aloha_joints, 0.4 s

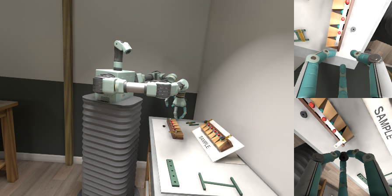R joints 92 -7 -89 75 -125 111 -85, 477 128 179, 0 0 -100, 65 -76 0, 19, tips 0 -16 146, 16 10 146, -15 9 146. L joints 109 78 -104 126 -121 111 -101, 356 384 197, 0 0 -100, -39 -92 0, 44, tips 0 30 147, 26 -15 147, -26 -15 147. Torso joints 434. Base. Camera 613 -1028 547, -31 93 -21, 94 34 9
[1.900, 1.358, -1.812, 2.205, -2.105, 1.943, -1.759, 0.31, 0.000, 0.030, 0.147, 0.026, -0.015, 0.147, -0.026, -0.015, 0.147, 1.599, -0.114, -1.547, 1.303, -2.187, 1.941, -1.490, 0.13, 0.000, -0.016, 0.146, 0.016, 0.010, 0.146, -0.015, 0.009, 0.146, 0.434, 0.000, 0.000, 0.000]

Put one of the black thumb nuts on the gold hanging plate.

[1.710, 1.174, -1.782, 2.095, -2.120, 1.773, -1.279, 0.19, 0.000, 0.021, 0.147, 0.017, -0.010, 0.147, -0.018, -0.010, 0.147, 1.561, -0.115, -1.629, 1.277, -2.118, 1.789, -2.145, 0.03, 0.001, -0.005, 0.141, 0.000, 0.000, 0.136, -0.001, 0.002, 0.138, 0.433, 0.000, 0.000, 0.000]
